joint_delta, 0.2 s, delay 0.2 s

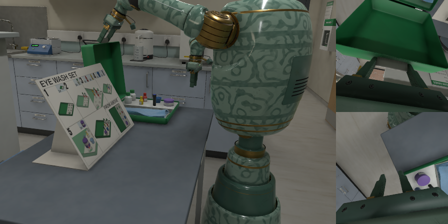R joints 106 33 -118 110 -113 77 -146, 434 -138 948, 3 1 -100, -36 93 0, 36. L joints 119 17 -116 55 113 -89 96, 700 238 1170, 46 30 -84, -54 84 0, 80. Torso joints 357. Base. Camera -502 1025 1249, 66 -69 -30, -71 -70 3

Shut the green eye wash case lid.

R500501500500500500499500 L567534499694579437651497 B500500500
